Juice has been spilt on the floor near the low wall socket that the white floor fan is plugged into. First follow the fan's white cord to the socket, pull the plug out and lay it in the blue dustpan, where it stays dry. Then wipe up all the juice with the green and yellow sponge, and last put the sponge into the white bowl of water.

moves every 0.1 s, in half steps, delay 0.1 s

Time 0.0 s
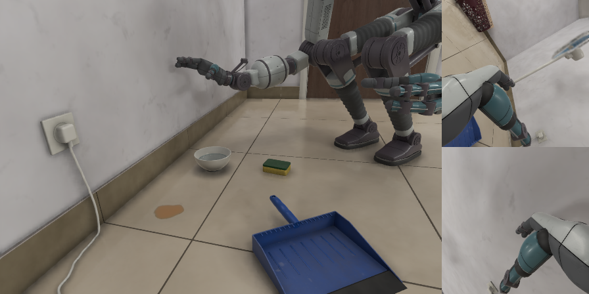C522 R473529525455493411420459544119t521486652i530630654m506630655e616526611 L580532385401491513513498599119t521513652i530370654m506370654e730511461

hold
L491500501t500497501i500503501m500504500
L480502501t500493501i500507501m500507500
L458504503t500490501i500510501m500510500
L434508505499502497500t500489500i500510500m500511500
L410510506t500490500i500510500m500511500
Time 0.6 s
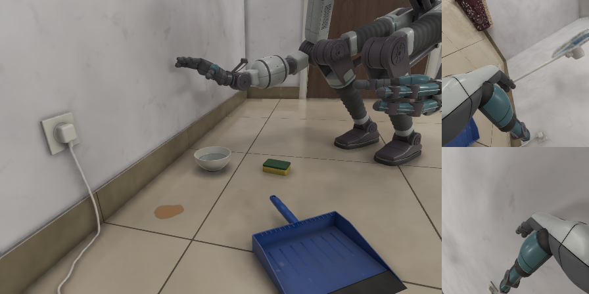C522 R473529525455493411420459544119t521486652i530630654m506630655e616526611 L572533386401492514514499599102t522503653i530381655m506380654e723516461

L396512507500504496500t500490500i500510500m500511500
L388512508500504496500t500489500i500510500m500511500
L386510507498504495500t500494500i500510500m500510500
L385512509t500487500i500506500m500504500
L386512507500502496500t499500500i500499500
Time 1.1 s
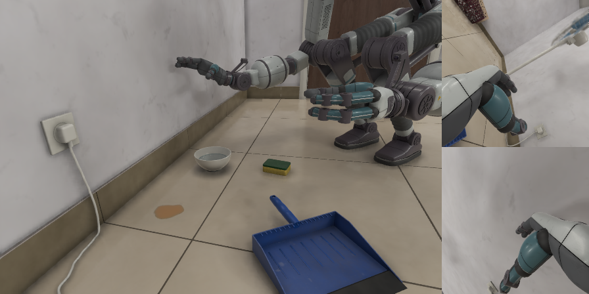C522 R473529525455493411420459544119t521486652i530630654m506630655e616526611 L543537388402495517517499599073t522489653i530396655m506396654e699530458

L386512507500504494500t500498500i500501500m500502500
L386510507498504493500t500492500i500507500m500504500
L386512507498504495500t502474497i500519498m500509499
L386512507498502495500t500501500i500500499m500501500
L386512507500502494500t500508500i500494500
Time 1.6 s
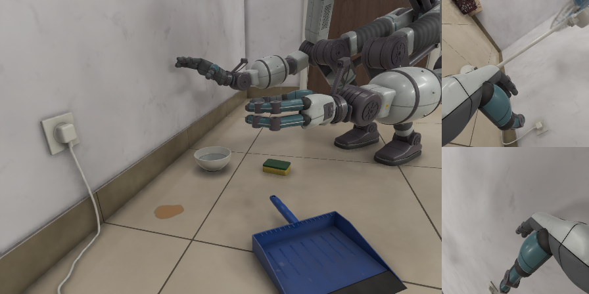C522 R473529525455493411420459544119t521486652i530630654m506630655e616526611 L513540390402498520520500598047t522472652i530408654m506402654e672538456

L385512509498504493500
L386512507498504495500m500498500
L386512507498504495500t500502500
L386512507500504494500
L386512507498504493500
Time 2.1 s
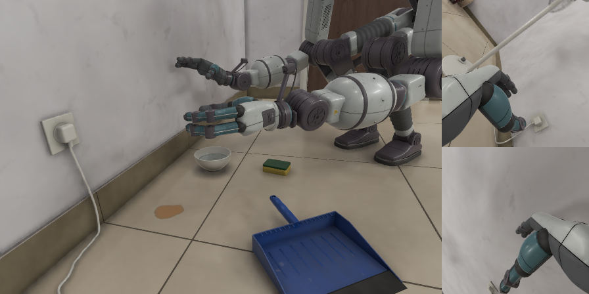C522 R473529525455493411420459544119t521486652i530630654m506630655e616526611 L482543393403502524524500597068t522486653i530398655m506398654e644540452

L386512506498504493500
L386512507498504493500
L386512507498504493500
L388512508498504493500
L386512507498504493500
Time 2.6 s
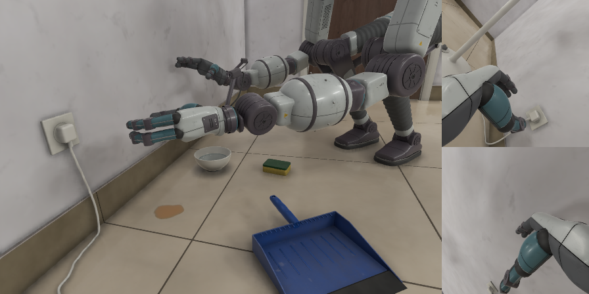C522 R473529525455493411420459544119t521486652i530630654m506630655e616526611 L452546395404507528528500596068t522486653i530398655m506398654e616534446

L386512507497504492500
L393512504497504492500
L408512505498504493500
L429508505500504494500
L452506503
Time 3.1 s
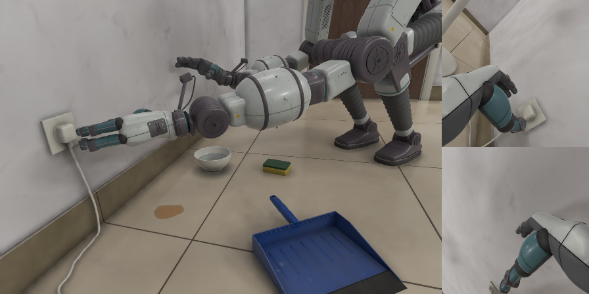C522 R473529525455493411420459544119t521486652i530630654m506630655e616526611 L428549397406512532532500595068t522486653i530398655m506398654e594524440

L475504499500500496500
hold
hold
hold
L499500502t500499500
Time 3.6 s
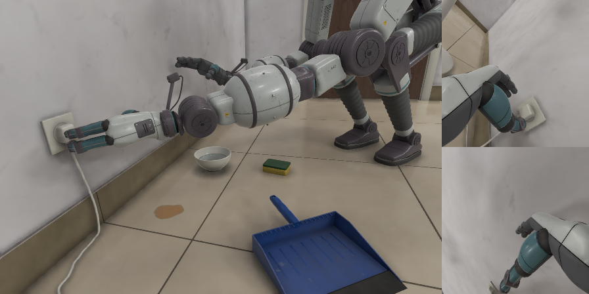C522 R473529525455493411420459544119t521486652i530630654m506630655e616526611 L423549397406514532533500595068t522486653i530398655m506398654e587519438

L495502502t500496500i500504500m500504500
L487504506t500495500i500505500m500505500
L477504508t500495500i500505500m500505500
L469506514t500496500i500505500m500505500e465472491
L463504513t499500500i500501500m500501500e456464485
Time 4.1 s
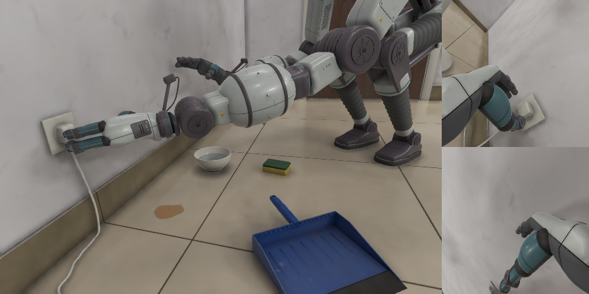C522 R473529525455493411420459544119t521486652i530630654m506630655e616526611 L419550399406514532533500595057t522481653i530404655m506403654e582515438

L461506513t500490499i500507499m500503499e451460488
L463504513t499500500i500502500m500501500
L468504511t500497500i500502500m500503500
L473502509t501489499i500507500m500504500
L477500508t502475495i500516497m500508498
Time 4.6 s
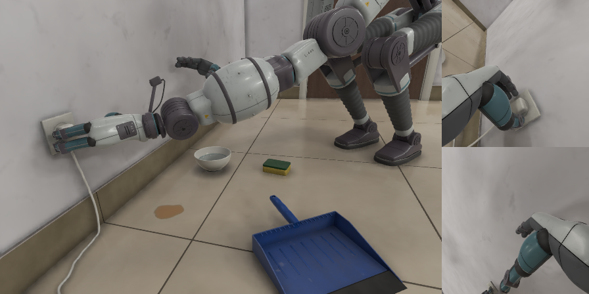C522 R473529525455493411420459544119t521486652i530630654m506630655e616526611 L410551402406514532532500595047t521475653i530409654m506407654e570504436

L485500505t500501500i500501500m500501500e478474490
L490500503t499506501i500498501m500503501
Li500497501m500504501
Lm500509501
Lm500510500
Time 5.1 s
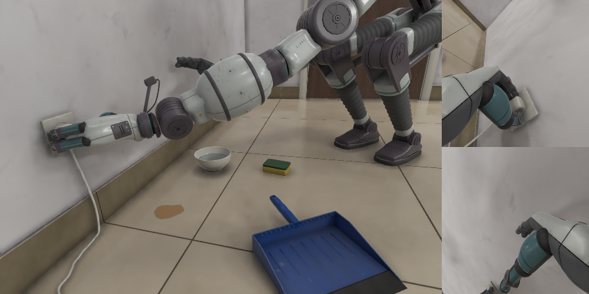C522 R473529525455493411420459544119t521486652i530630654m506630655e616526611 L408551402406514532532500595039t521473653i530413654m506415655e567501434

Lt502481496i500512497m500504498
Lt504464489i500523493m500508495
Lt505455482i500529490m500513493
Lt505458483
Lt505457483i499529490m501516494
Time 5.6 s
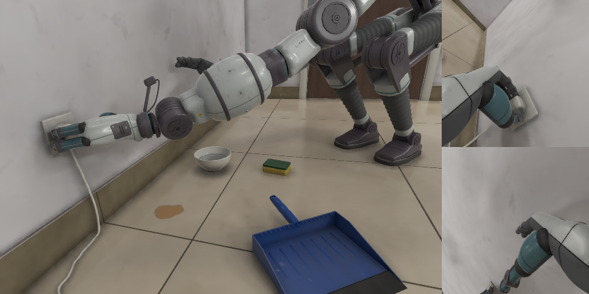C522 R473529525455493411420459544119t521486652i530630654m506630655e616526611 L407551402406514532532500595030t522467652i530417653m506416654e566500434

L500498500
L503498499
L505498498
L512500496
L520500493
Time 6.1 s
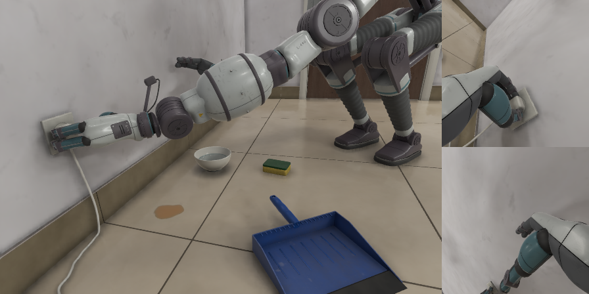C522 R473529525455493411420459544119t521486652i530630654m506630655e616526611 L408551403406514532532500595029t522466652i530416654m506416654e568502435

L530500488e546540486
L538500485t505458482m500515494e558548482
L544502485
L540500485
L537500487
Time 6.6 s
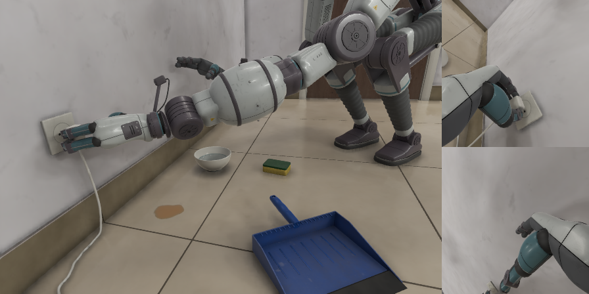C522 R473529525455493411420459544119t521486652i530630654m506630655e616526611 L416552400406514532532499595029t521466652i529416654m505416654e580513433

L533498487
L524500492
L517498496
hold
hold
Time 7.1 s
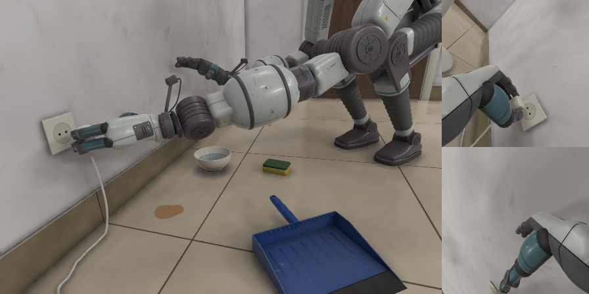C522 R473529525455493411420459544119t521486652i530630654m506630655e616526611 L422551398406514532532500595029t521466652i529416654m505416654e586517434

L500500500
hold
L503500499
L510500497496502499500
L522500493491504496500
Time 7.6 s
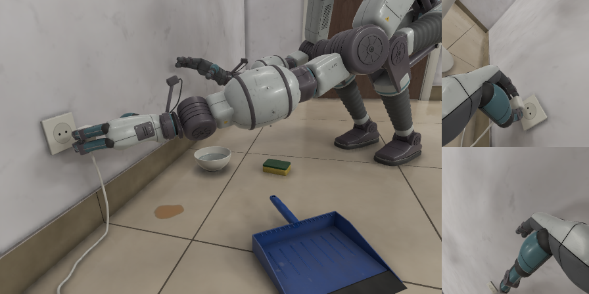C522 R473529525455493411420459544119t521486652i530630654m506630655e616526611 L422551398406514532533500595029t521466652i529416654m505416654e587518434

L543502489486506492500
L562504483480508490500
L581506480475510488500
L588506478471512487500
L592508478470514484500
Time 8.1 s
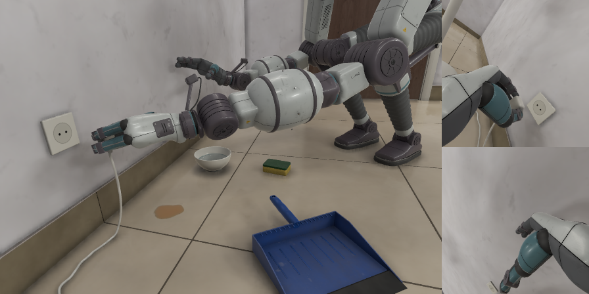C522 R473529525455493411420459544119t521486652i530630654m506630655e616526611 L440553393411531535541515590029t521466652i529416654m505416654e605528434

L592508478470514484500
L592510478469514486500e594518461
L589514481467514485500e592512456
L587516480470514484500
L587518480470514484500
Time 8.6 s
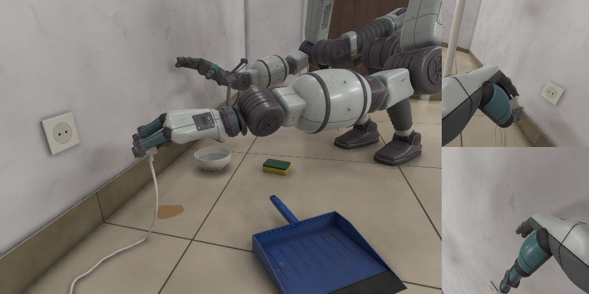C522 R473529525455493411420459544119t521486652i530630654m506630655e616526611 L462557388420551533552531579029t521466652i529416654m505416654e624532428

L586520482470514484500
L586522482470514484500
L584522483470514484500
L582526482468514483500
L582528482468514483500
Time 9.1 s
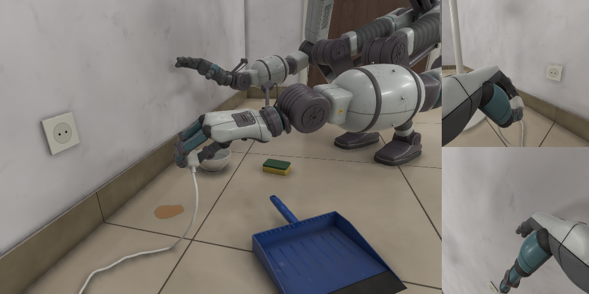C522 R473529525455493411420459544119t521486652i530630654m506630655e616526611 L485563383433570524566542562029t521466652i529416654m505416654e647531416

L582530482470514484500
L579530485470514484500
L579532485470514484500
L579534485470512484500
L577536485470512482500
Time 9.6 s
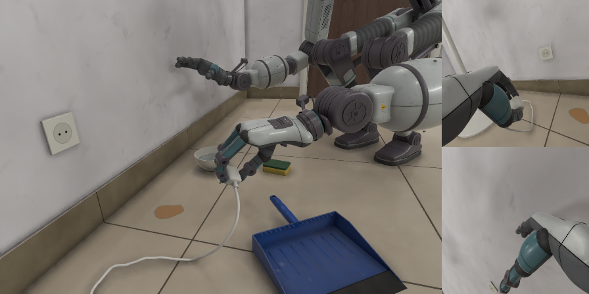C522 R473529525455493411420459544119t521486652i530630654m506630655e616526611 L509573378447585507580547538029t521466652i529416654m505416654e670524404

L575540488469512481500
L576540486468514483500
L575542488470514484500
L572542487470512484500
L571548489470512482500
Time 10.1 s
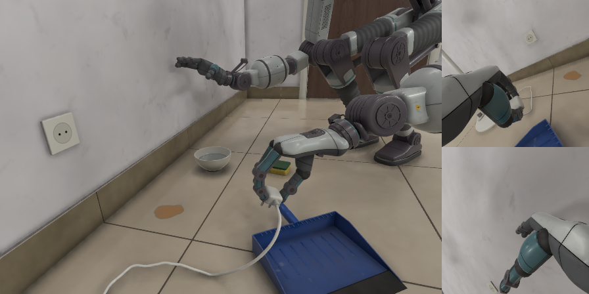C522 R473529525455493411420459544119t521486652i530630654m506630655e616526611 L529584374460591487589542516029t521466652i529416654m505416654e684518400

L568550490472510485500
L564552488477508487500
L559554491483506489500
L549550489490504494500
L539544494
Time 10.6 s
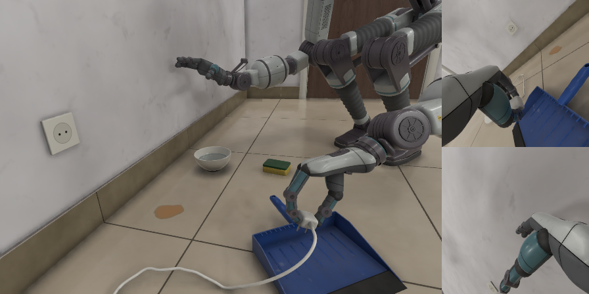C522 R473529525455493411420459544119t521486652i530630654m506630655e616526611 L545597370468591472594534502029t521466652i529416654m505416654e692516402

L526532495
L516520498
L507510498
hold
hold
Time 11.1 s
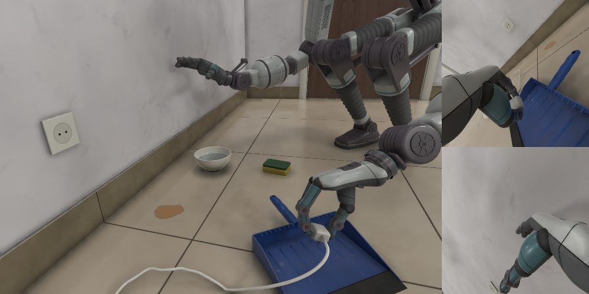C522 R473529525455493411420459544119t521486652i530630654m506630655e616526611 L549603369468591472594534502029t521466652i529416654m505416654e694516403

hold
hold
L500506500
L499512502
L500524506
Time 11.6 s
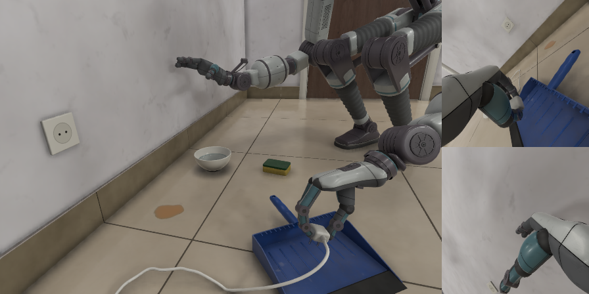C522 R473529525455493411420459544119t521486652i530630654m506630655e616526611 L549604370468591472594534502029t521466652i529416654m505416654e693517403

L500532506
L500542506
L497542507
L499536508
L500528504t503467488i500523493m501512496
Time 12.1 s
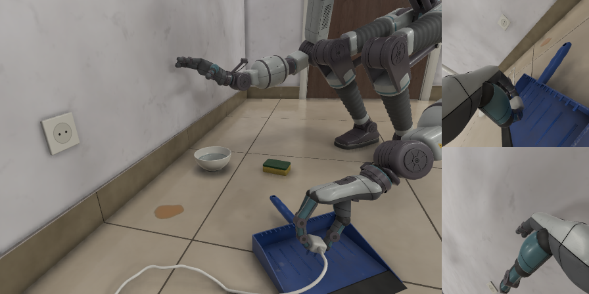C522 R473529525455493411420459544119t521486652i530630654m506630655e616526611 L549613371468591472594534502029t521466652i529416654m505416654e689521407

L499518502t501488497i500508498m500504499
L500510500t500501500i500499500m500499500
hold
Li500499500m500499500
Lt500499500i500499500m500499500
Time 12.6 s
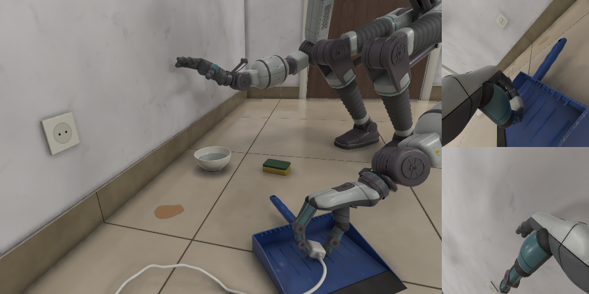C522 R473529525455493411420459544119t521486652i530630654m506630655e616526611 L549616372468591472594534502034t521469653i530415654m506414655e688522408

Lt500502500i500497500m500497500
Lt500507500i500493500m500493500
Lt501509500m500492500
Li500497500m500495500
Lt500502500m501500500
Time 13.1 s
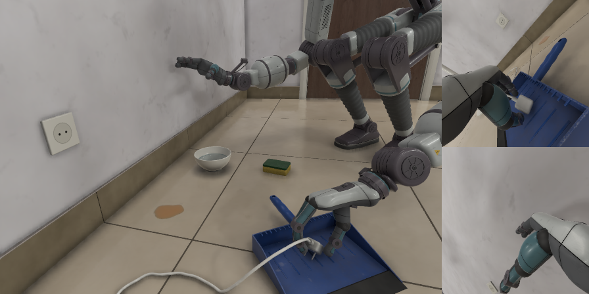C522 R473529525455493411420459544119t521486652i530630654m506630655e616526611 L549616372468591472594534502050t522477653i530408654m506406655e688522408

Lt500499500i500501500m500503500
hold
Re510506485 Lt500498500
Re519514469
Re521516461
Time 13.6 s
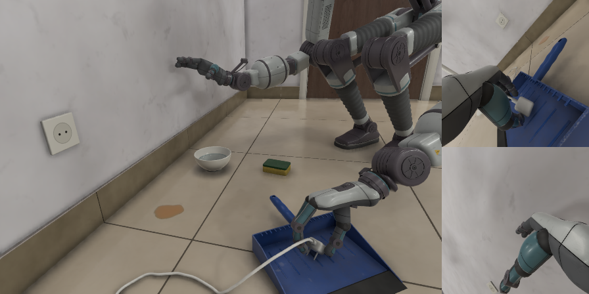C522 R473529525455493411420459544119t521486652i530630654m506630655e616527610 L549616371468591472594534502047t522476653i530409654m506408655e688522408

R500500500e520516460
Re520514460
Re518514460
Re518512460
R503500499t500502501i500498501m500498500e516510463 Lt500502500i500497500m500498499
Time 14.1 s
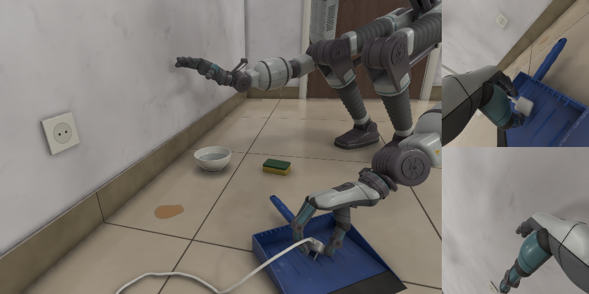C522 R473529525455493411420459544119t521486652i530630654m506630655e622531600 L549616371468591472594534502047t522476653i530409654m506408655e688522408

R506500496504498501500t500505501i500495501m500494500e513504483 L502492501t500504500i500496500m500496499
R514500492510498502500t500508501i500492501m500491500e508496507 L504482501
R525498490518496503500t500510501i500491500m500490500e510488530 L505466504m500497500
R536500484526494506500t500510500i500490500m500490500e515480544 L506452507
R545502477532492506500t500511500i500490500m500489500e513474554 L508438507m501498501
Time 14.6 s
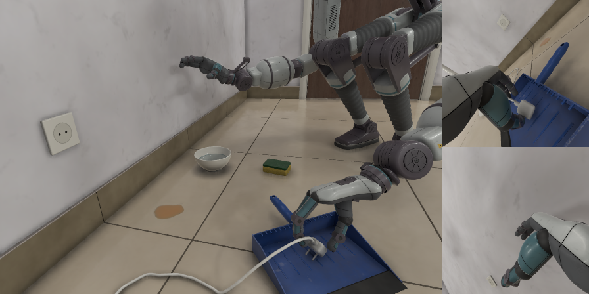C522 R478530522457503410420453536099t522498653i530617655m506618654e626530600 L550610372468591472594534502054t521479653i530405654m506404654e692520407

R551504473536490507500t500506501i500497501m500498500e512468563 L512426509
R555508474536488505500t501522500i500486500m500492499e509466566 L517418511m500500501
R555512474536488505500t500502500i500499500m500498500e505464566 L523418518m499501500
R553514473538490506500i500500499m500497500e501464565 L534420522m499502500
R554518471538490508500 L544424530
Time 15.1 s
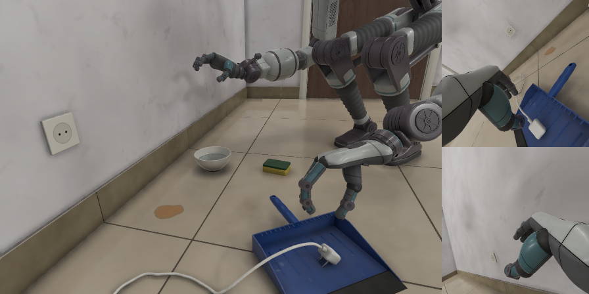C522 R491533516463528411421441514076t522513654i530607655m506610654e628523613 L554591375468591472594534502055t521479653i530405654m506404655e701514406

R554524471538488508500 L557434537
R555528470538488506500 L561444541
R555530470538490506500 L561458541
R556532470536490505500 L555470536
R556538470536488505500 L541482527
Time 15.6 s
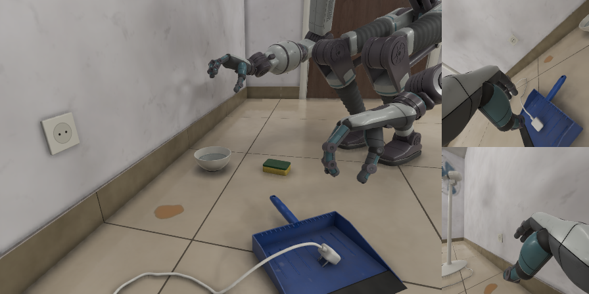C522 R505541509467555423425436486084t521506654i530611655m506610654e626514627 L569576385468591472594534502054t521479653i530405654m505405655e719506410

R555542470538488506500 L526490516
R553546469538490506500
R555550470538490506500 L504500501
R555554468538488506500 L500500500
R555556468538488506500
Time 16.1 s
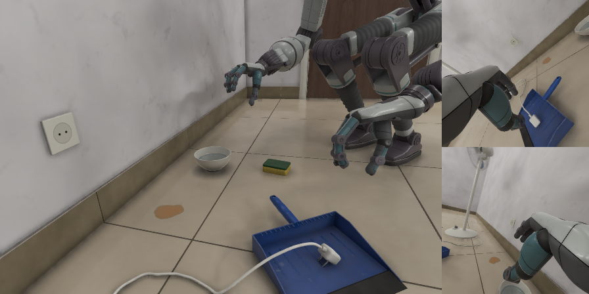C522 R521556500469578445432442455084t521506654i530611655m506610654e613507638 L574574388468591472594534502054t521479653i530405654m505405655e725503414

R555562470538490506500e426496508
R557566468537490504500e433506496
R557570468537488504500
R557574468539488504500
R555576468538490506500
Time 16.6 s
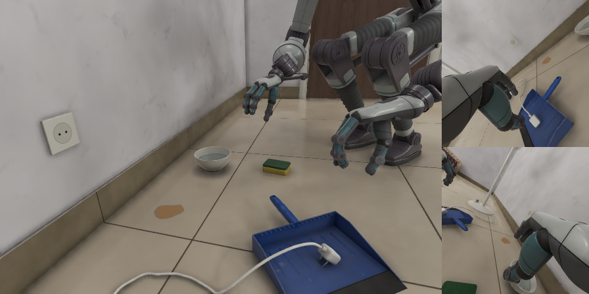C522 R536574493468591472440458432084t521506654i530611655m506610654e600511635 L573574388468591472594534502054t521479653i530405654m505405655e725503414

R558580467536490505500
R558586467536488505500e493544441
R556586466536488505500e495544436
R550580470535492505500e504542435
R544570474529494503500e505536442
